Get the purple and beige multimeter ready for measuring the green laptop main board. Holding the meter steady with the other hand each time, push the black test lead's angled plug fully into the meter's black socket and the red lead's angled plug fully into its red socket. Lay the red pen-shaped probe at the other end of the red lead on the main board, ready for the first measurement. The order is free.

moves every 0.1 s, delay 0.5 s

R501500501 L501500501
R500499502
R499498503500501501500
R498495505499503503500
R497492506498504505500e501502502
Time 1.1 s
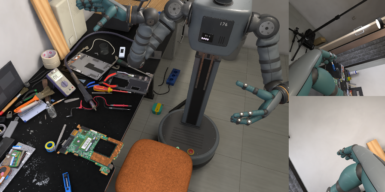C548 R451600440417518447445457572096t515488623i521606624m504606625r487607622l472604602e491666464 L574633373403495524525473593096t515512623i521394624m504394625r487393622l472396602e641678430

R495489508498505507500e501503502
R494486511498507510500e500503504
R494483512499509512500e500503506
R495480513500510514500e500503506
R496479513501510516500e500503507
R498477512502510518500e499504508
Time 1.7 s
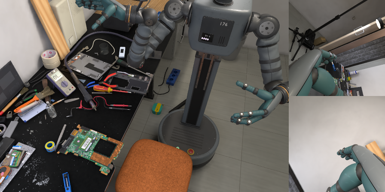C548 R450598442415514450449456574096t515488623i521606624m504606625r487607622l472604602e491666464 L574633373403495524525473593096t515512623i521394624m504394625r487393622l472396602e642678430

R500476509504510519500e499504509
R502476505508510521500e499504510
R504477499511509522500e499504511
R505479492514508522500e499504511
R505483485518507521500e499503512
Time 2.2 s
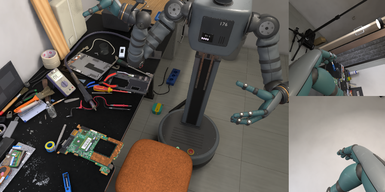C548 R446588448407493465473448581096t515488623i521606624m504606625r487607622l472604602e491668467 L574633373403495524525473593096t515512623i521394624m504394625r487393622l472396602e642678430

R504489477522505520500e499503513
R501496469525504518500e498503513
R496506462529503515500e498503513
R490517457533502512500e499503514
R483529455535501507500e499502514
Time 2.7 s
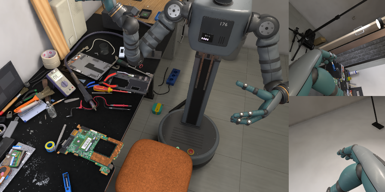C548 R447574449411461477511432572096t515488623i521606624m504606625r487607622l472604602e490670473 L574633373403495524525473593096t515512623i521394624m504394625r487393622l472396602e642678430

R477541457536501502500e498501514
R471552462537501498500e498501514
R465562470538501494500e498501513
R461571480537503489500e499500513 L501499501
R459577492536505485500e499500512
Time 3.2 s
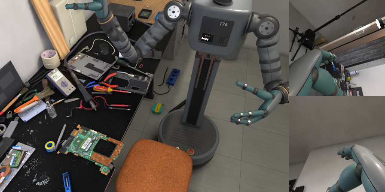C548 R446574430423451459540413530096t515488623i521606624m504606625r487607622l472604602e489672480 L574633373403495524525473593096t515512623i521394624m504394625r487393622l472396602e641678430

R460580504534507482500e499500511
R463580516532508481500e499500510
R467578527530510479500
R473574535527512478500
R478568541524513479500
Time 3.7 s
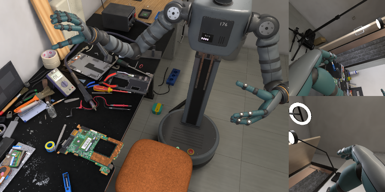C548 R428607410421493440534413465096t515488623i521606624m504606625r487607622l472604602e488672488 L574633373403495524525473593096t515512623i521394624m504394625r487393622l472396602e642678430

R484560546522513480500
R489552547519513481500e499498506
R494544546517514483500e500499503
R498537543515513485500e499499504
R500529538513511488500e498498504
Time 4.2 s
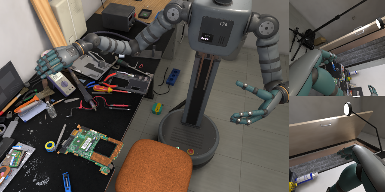C548 R408653421422553467496443418096t515488623i521606624m504606625r487607622l472604602e488672495 L574633373403495524525473593096t515512623i521394624m504394625r487393622l472396602e642678430

R502522533510510490500
R503516527508509492500
R503511520506506494500
R502506512503504496500
R502502506
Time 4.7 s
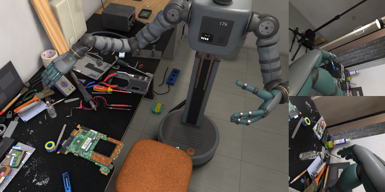C548 R402682447442581508461481410096t515488623i521606624m504606625r487607622l472604602e488672499 L574633373403495524525473593096t515512623i521394624m504394625r487393622l472396602e642678430

hold
hold
hold
hold
hold
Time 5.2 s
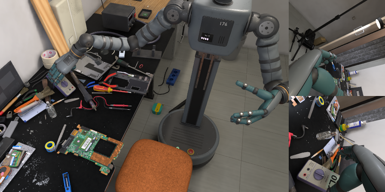C548 R403691461456586527447500415096t515488623i521606624m504606625r487607622l472604602e488671501 L574633373403495524525473593096t515512623i521394624m504394625r487393622l472396602e642678430

hold
R502498501
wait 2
R501503501
R499519503t500505501i500495501m500495500r500495500l500497502
R497536505501500500500
R494541507t500504501i500495501m500495500r500495500l500497502
R492537508t500503501i500499500m500499500r500496500l500497502
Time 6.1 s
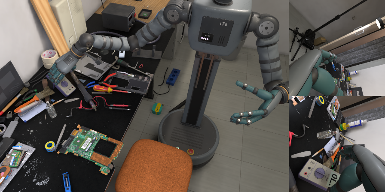C548 R404691461457586527447500415096t515488623i521606624m504606625r487607622l472604602e488671502 L574633373403495524525473593096t515512623i521394624m504394625r487393622l472396602e641678430

R491529508t500508502i500496501m500499500
R492521507t500502500i500498500m500498500
R493514505t500504500i500498500
R496509504t500510501i500495501m500496500
R498504503t499500500i500499500m500499500
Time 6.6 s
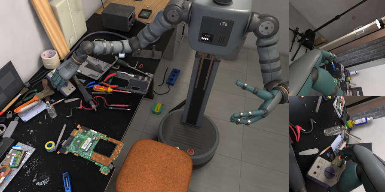C548 R402704463457586528447501415093t515493624i521600625m504601625r488602622l472601604e490673502 L574633373403495524525473593096t515512623i521394624m504394625r487393622l472396602e641678430

Rt500495499i500502499
hold
hold
Rt502514500i500488501m500485500r500486501l499508496
Rt504528501i501483502m499486501r499483501l498505497
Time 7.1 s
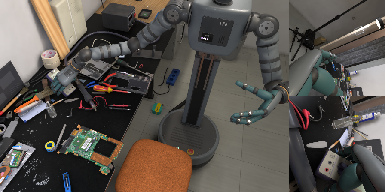C548 R397715466457586528447501415082t515500625i521596626m504599625r488599622l472598606e489673501 L574633373403495524525473593096t515512623i521394624m504394625r487393622l472396602e642678430

Rt504534501i502487502m499490503r500483500l496505497
Rt503528499i502490501m499492502r500488499l496505497
Rt503533496m500490502r501485498l497505497
Rt501533496i502487501m500488500r501484498l498505497
Rm500488500l498505497
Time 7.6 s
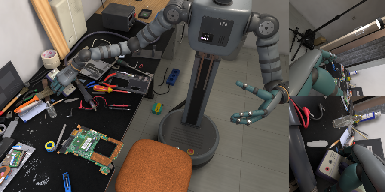C548 R397716466457586528447500415081t515499625i521595625m504595625r488595622l472599605e489673501 L574633373403495524525473593096t515512623i521394624m504394625r487393622l472396602e642678430

Rm500487498
Rt500534495m500488499r501486498l499505496
Rl499505496
hold
hold
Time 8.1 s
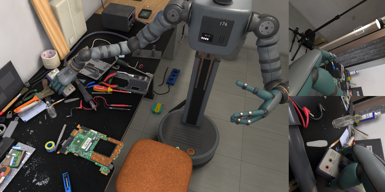C548 R397715466457586528447501415057t519513627i523589627m503581629r487583622l468604603e489673501 L574633373403495524525473593096t515512623i521394624m504394625r487393622l472396602e641678430

R505478498 L493501504494502498500t500496501i500505501m500505500r500505500l500503502
R510456494500499501500e501500503 L486502507488504496500
R518449486501494502500 L484502509486505495500t500496501i500505501m500505500r500505500l500503502
R527456479503488502500 L484502509486505495500t500495501m500501500r500503500l500502501
R531462475504485503500 L484502509486504495500t500490502i500504501m500501500
R532468475504484503500 L484502509486504496500t500497501i500501500
R531479479505483503500 L483503509486505495500t500495501i500503500m500502500
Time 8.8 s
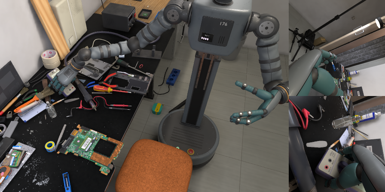C548 R398712466457586528447501415057t520512627i524589627m502579630r487582622l467610599e489673501 L572633374403497525525475594096t515511623i521396625m504395625r487394622l472396603e641678429

R528488483505482504500 L483503509486505495500t500493501i500504501m500504500
R527493485505482504500 L483502509486505495500t500492501
R527495487505482503500 L483502509486505495500t500507498i500497499m500499500
R527495488505482503500 L484502509486504495500m500498500
R526495487504482503500 L484502509487504496500
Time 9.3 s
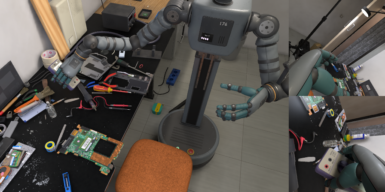C548 R411690455448583522466504406056t520513627i525589627m502578630r487580622l467610599e490672505 L562635378406514532532498595086t515501626i521402626m504399625r488400622l472400605e638677427

R526496487504482503500 L483502510487505496500
R526496488505482503500 L483502509486505495500i500499500
R526496488505482503500e498498502 L483502509486504495500
R526496488505482503500 L483502510486504495500
R526495487504482503500 L483502510486505495500
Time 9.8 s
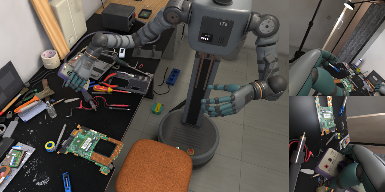C548 R425686446437577510499512401056t520513627i525589627m502578630r487580622l467610598e491672510 L552638383412533535542519589086t515503625i521403626m504401625r488400622l472400605e635676424

R525495488504482503500 L484502510486505496500
R525496488505482503500 L484502510486505496500
R525496488505482504500 L483502510486505495500
R526496488505482504500 L483502510486504495500
R526496488505482503500 L483503510486504495500
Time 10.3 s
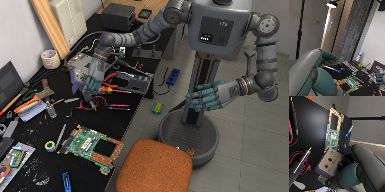C548 R439684438432573494531522407056t520513627i525589627m502578630r487580622l466610598e491671513 L542640388419550532552536577090t515506624i521401625m504401625r488400622l472400605e630674420

R525495488504482503500 L483502510486505496500
R524495488504483503500 L483502510487505496500
R525495487505483503500e489492489 L484503510487504495500
R525495488505482503500 L483503511486504495500
R525495488505482503500 L483502511486505495500
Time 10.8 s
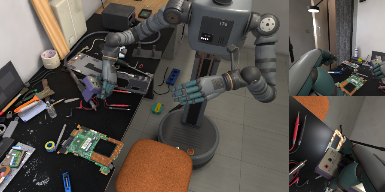C548 R452683431432569477558533426056t520513627i525589627m502578630r487580622l466611598e487667513 L533642392427565523563549560090t515506624i521401625m504401625r488400622l472400605e625671417

R525496488504482503500 L483502511486505496500e493486489
R524496487504482503500 L484503511486505496500e496482487
R524495487505482503500 L484503510486505495500e495481487
R524495488505482503500 L483503510486505495500e492480488
R525496488504482503500 L483503511486504496500e490481490
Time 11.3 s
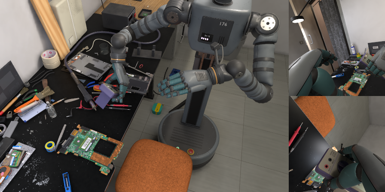C548 R466680423438568461577543452056t520513627i525589627m502578630r487580622l466611598e481662509 L523644397436576511572556541090t515506624i521401625m504401625r488400622l472400605e618667413

R524495488504483503500 L484503511487504496500e487484493
R521495490504485502500 L485503510488504496500e484489497
R513497494502491501500 L491501506492503497500
L498500503
hold
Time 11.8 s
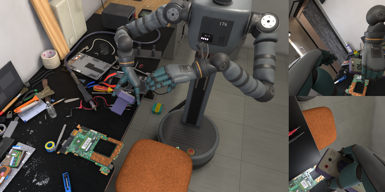C548 R479678415449569448585551485056t520513627i525589627m502578630r487580622l466611598e476657499 L513646401444583496581556518090t515506624i521401625m504401625r488400622l472400605e614658407

hold
R501499501500500500500
hold
L502499501
L503499501
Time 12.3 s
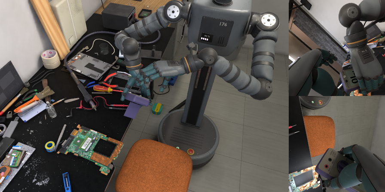C548 R487677410458570442584554506056t520513627i525589627m502578630r487580622l466611598e476657490 L506648404449584484585552504090t515506624i521401625m504401625r488400622l472400605e609653405

hold
hold
hold
L491514501494498499500t500497501i500502500m500501500r500503500l500501501
L482529500489496498500t500491501i500505501m500502500l500502501
L479533498491496498500t500497500i500501500m500501500r500502500l500501500
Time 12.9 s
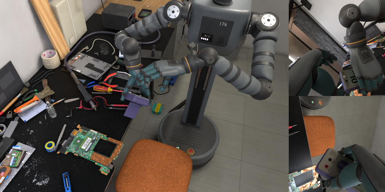C548 R487677410459570442584554506056t520513627i525589627m502578630r487580622l466611598e476657490 L507648405449584484585553504090t515506624i521401625m504401625r488400622l472400605e609653405

L482530495495497499500t500492501i500504501m500502500l500501500
L487524494497499500500t500503499i500499499m500501500
L492518495
L495513496t500505499
L496509497i500499500
hold
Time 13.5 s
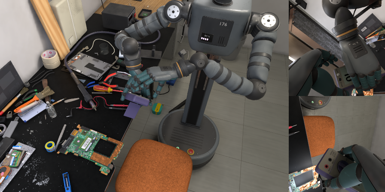C548 R487677411458570442584554506056t520513627i525589627m502578630r487580622l466611598e476657490 L500657403452583473586551502082t515500625i521404626m504402625r488403622l472403606e605657408

L500500501
hold
hold
Lt501491500i500507500m500508500r500507500l499493497
Lt503476500i500517501m500515500r500517501l499494497
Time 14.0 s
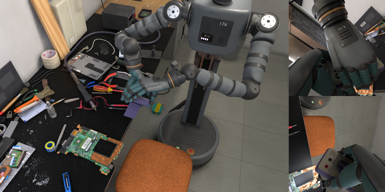C548 R487677410458570442584554506056t520513627i525589627m502578630r487580622l466611598e476657490 L495667400452583471586550502085t515503624i521403625m504403625r488403622l473406607e602660411

Lt503469501i502513502m499510502r500517500l498495498
Lt503474501i502509502m499508503l496495497
Lt503471498i503508502m499508502l496494497
Lt503467496i502510502m500511501r500505499l497495497
Lt502467495i502512501m500512500r500508499l498495497
Lt501467496m500513500r500511499l498495497
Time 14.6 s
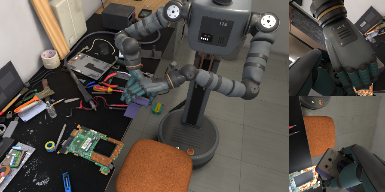C548 R487677410458570442584554506056t521513627i525589627m502578630r487580622l466611598e476657490 L494667400452583471586551502063t517491625i521413626m504414625r488414622l472400605e602660411

Lr500512499l499495496
Lt501466495i500511501m500510499r500512498l499495496
hold
hold
Rt499517499i500494500m500495499r500495499l499502498
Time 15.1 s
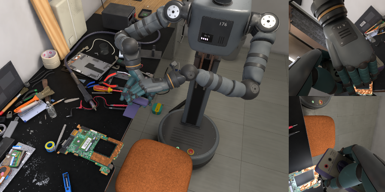C548 R487677411458570442584555505056t521513627i525589627m502578630r487580622l466611598e476657490 L495667400453583471587550502058t517487627i525410627m503419629r488420621l467394601e602660411

Rt499500500i500499500m500499500r500499500l500501500
Rt500499500i500501500m500501500r500501500
Rt500499501i500502501m500502500r500502500
Rt500500501i500502501m500502500r500502500
Rt499501500i500502500m500503499r500503500l500499501
Rt497493499i498508498m501508497r500511500l502497503 L501499501
Rt494487497i497511497m502511496r501514499l504495504
Rt494483496i496511497m501511497r500517499l504495503
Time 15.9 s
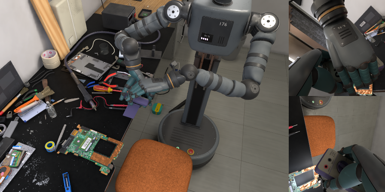C548 R487677411458570442583555506060t521510627i525590627m502579630r487581622l466611597e476657490 L494667400453583471587550502058t518488627i525410628m502421630r487422621l467391599e602660411

Rt495487496i498504498m501511498r500509499l503496502
Rt498495498i499499500m500510499l502498501
Rt499500500i500497501m500506500
Rt500502501i500497501r500499500
Rt500503501i500496501l500502499
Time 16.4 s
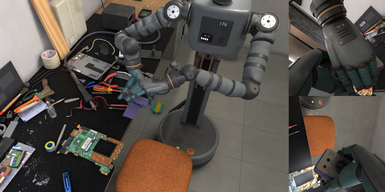C548 R487677410459570442584554506081t519499626i524601626m503588627r488592622l468609600e476657490 L494668400452583471586550502058t518488627i525410628m502421630r487423621l467391599e602660411

R501500510t500504501l500501499
R500500526t500504501l499500500
R500500538l500498501e498491540
R501501542l500497502e504496542
R500502541t500501500e512507538
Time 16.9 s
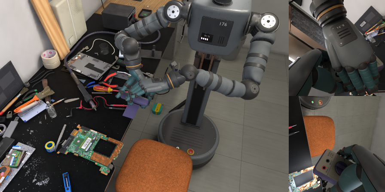C548 R487677410459570442584554506096t515488623i521603625m504601625r488601621l472602603e476657490 L494667400452583471586551502058t519488627i525410628m502421630r487423621l467391599e602660411

R499503540e520515535
R499502532
R500501516
R501501504
hold
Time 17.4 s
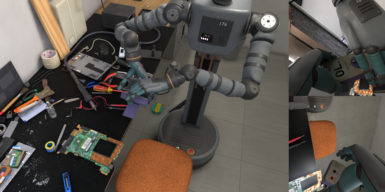C548 R487677424459570442584554506093t515493624i521600626m504600625r488600621l472602604e475654506 L494667400452583471586551502058t519488627i525410628m502421630r487423621l467390599e602660411

hold
hold
hold
hold
R501500501
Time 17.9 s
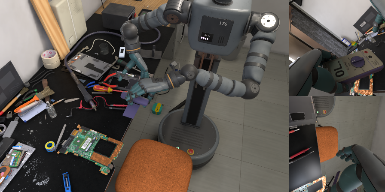C548 R486678437459570442584554506092t515494624i521600626m504600625r488600621l472600605e482659517 L494667400452583471586551502058t519488627i525410628m502421630r487423621l467390599e602660411

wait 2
R502499501
hold
Rt500499500i499501500m500493500r500499501
Rt500498499i497503499m500472493r500480499l501492503
Rt500496499i495504499m501450472r501450482l504465503
Rt500495499i495504499m502454457r502444457l507443483
Ri498503499m500475463r502465450l505451458
Ri497502499m501492477r501489465l503477454
Rm501498493l501496475
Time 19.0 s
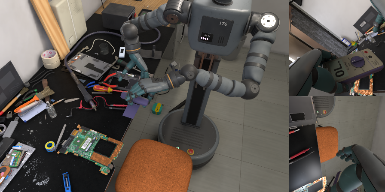C548 R486679437458570442584554506092t515493624i521601625m504599625r488600621l472600605e482659517 L494667400452583471586551502058t519488627i525410628m502421630r487423621l466390598e602660411

Rm501500495r500500495l500501491
R500500501500501500500t500503501i500497501m500500497l500501497
R495500501499508498500t500508502i500492502
R489501500498515496500t500511501i500489501
R486501500498518496500t500512501i500487501
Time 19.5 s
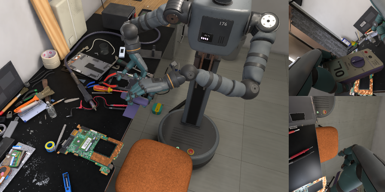C548 R486678437458570442584554506072t515488623i516605624m506544579r490540571l479538570e482659517 L494667400452583471586551502058t519488627i525410628m502421630r487423621l466389598e602660411

R486501500498519496500t500510500i500489500
R487501499498519496500t500510500i500488500
R486501499498519496500t500510500i500489500
R486500500498518496500t500510500i500489500
R486500500498518496500t500509500i500488500
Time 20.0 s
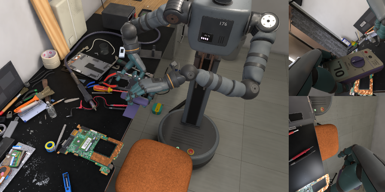C548 R483679437454571446586551495060t515495625i515597626m506543574r490540566l478539560e484661517 L494667400452583471586551502058t519488627i525410628m502421630r487423621l466389598e602660411

R486501499498519496500t500509500i500488500
R487501499497519495500t500509500i500489500
R487501499497518495500t500510500i500494500
R487502500497518495500t500504499
R487503500497518495500t500510498i501488497m500500499r500500499l501500498
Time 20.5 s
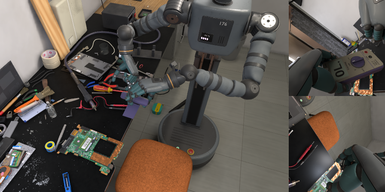C548 R474680437444574462582544464035t515511625i515579626m506543574r490540566l478539560e485663517 L494667400452583471586551502058t519488627i525410628m502421630r487423621l466389598e602660411

R488503499496518495500t500502500i500498500m500501500r501500500l501500499
R488503499496518495500t500503500
R489503499496518495500t500505499i500497499
R489503499496518495500t500501500i499502500e503508491
R488503500497517495500m500499500r499500500e503508491
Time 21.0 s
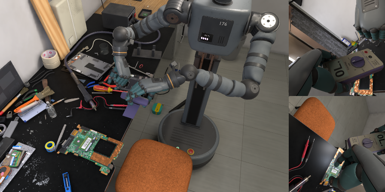C548 R466681437441578480568534435015t515525625i515566626m506543574r490540566l478539560e486665515 L494667400452583471586551502058t519488627i525410628m502421630r487423621l466389598e602660411

R488503500497517495500
R488503500496518495500
R488503500496518495500i500501500
R488503500495518495500
R489504501495518495500
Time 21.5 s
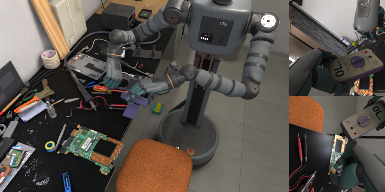C548 R459684436445583494544523413006t515531624i516560624m506544574r491540566l479539559e488669512 L494668400452583471586550502058t519488627i525410628m502421630r487423621l466389598e602660411

R489504502495518495500
R489504502495517496500
R489504501494517496500
R489504502494518495500
R489504502495518495500
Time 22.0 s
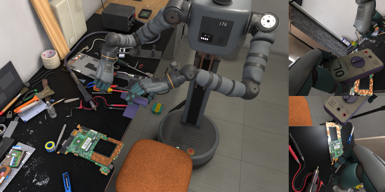C548 R452686436454589505514513402009t515529624i515563625m506543574r490540566l479539559e490672508 L494667400452583471586551502058t519488627i525410628m502421630r487423621l466389598e602660411

R489504502495517495500
R489504502495517495500
R489505502494518496500
R489505502494518496500
R490505502493517496500
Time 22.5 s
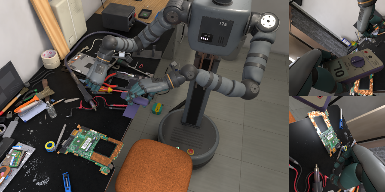C548 R445689437466594510481503402010t515529624i515564625m506543574r490540566l479539559e493675505 L494667400452583471586551502058t519488627i525410628m502421630r487423621l466389598e602660411

R490506503493517497500
R490506503494518497500
R489505502494518496500
R490506502493517496500
R490506502493517497500
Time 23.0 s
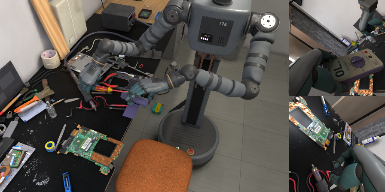C548 R439692438479597509450497414010t515529624i515564625m506543574r490540566l479539559e495678500 L494667400452583471586551502058t519488627i525410628m502421630r487423621l466389598e602660411

R490506503494517497500
R490506503493518497500
R491507503493518498500
R492507502493517498500
R493507502492517498500
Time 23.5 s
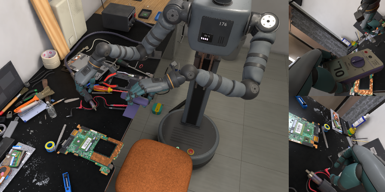C548 R433696438488599502424492436010t515529624i515564625m506543574r490540566l479539559e498680494 L494667400452583471586551502058t519488627i525410628m502421630r487423621l466389598e602660411

R493507503492518498500
R493510503493518499500
R494513502493517499500
R496516502493515499500
R498516503494512500500
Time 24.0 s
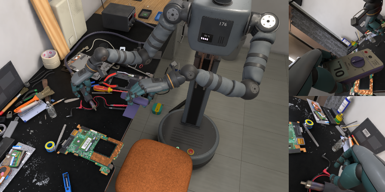C548 R427700439493599492407491465010t515529624i515564625m506543574r490540566l479539559e502682488 L494667400452583471586551502058t519488627i525410628m502421630r487423621l466389598e602660411

R500510502497507500500
R501503501
hold
hold
R501509500500501498500
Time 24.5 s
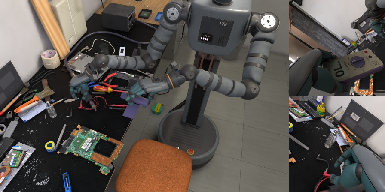C548 R423707439492598480400492498010t515529624i515564625m506543574r490540566l479539559e506684482 L494667400452583471586551502058t519488627i525410628m502421630r487423621l466389598e602660411

R501518499500502497500
R501519500500501498500
R502514500
R502509501
R501506501
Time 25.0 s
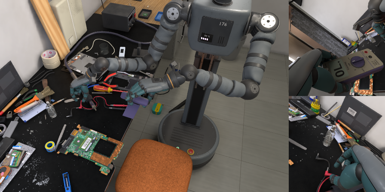C548 R423710440491597478400492505010t515529624i515564625m506543574r490540566l479539559e508684481 L494667400452583471586551502058t519488627i525410628m502421630r487423621l466389598e602660411

R501503501
hold
hold
hold
R501500500t500505500i500496500
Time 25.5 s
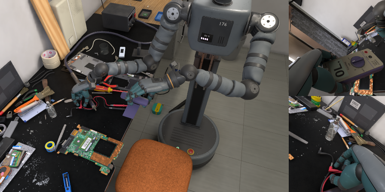C548 R423718439494597478400495506010t515529624i515564625m506543574r490540566l479539559e509684481 L494667400452583471586551502058t519488627i525410628m502421630r487423621l466389598e602660411

R501501500
Ri500496500
R501501501t500505500i501495500
hold
Rt500505500i501495500
Rt499506500i500495500
